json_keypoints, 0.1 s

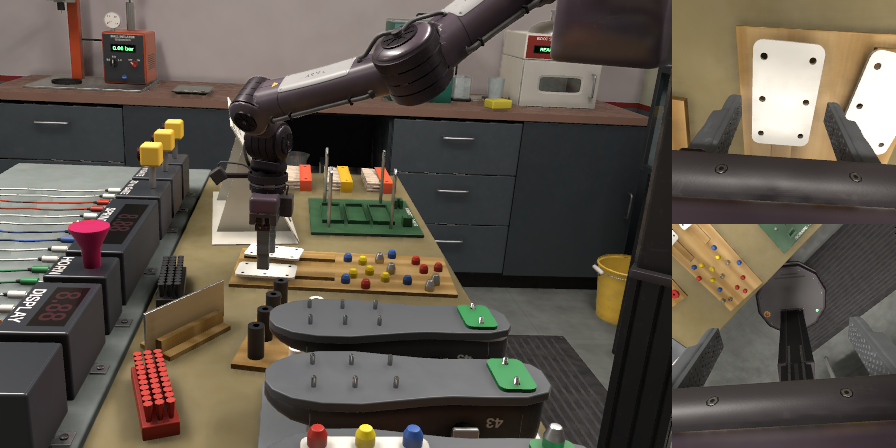R 376 23 590, 0 0 -100, 0 -100 0, 110. L 497 420 49, 0 0 -100, 55 -84 0, 72. Base. Camera -238 1269 487, 54 -78 -32, -81 -58 5
{"right": {"points": [376.1, 23.5, 709.7, 376.3, 88.5, 589.6, 376.3, -41.5, 589.7]}, "left": {"points": [496.9, 419.4, 168.5, 521.8, 381.5, 48.3, 471.6, 458.3, 48.7]}, "base": [0.0, 0.0, 0.000]}

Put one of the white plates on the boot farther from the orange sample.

{"right": {"points": [376.4, 23.6, 709.6, 376.4, 88.5, 589.6, 376.3, -41.5, 589.7]}, "left": {"points": [497.0, 418.5, 155.6, 521.8, 380.5, 35.4, 471.7, 457.4, 35.8]}, "base": [0.0, 0.1, 0.000]}
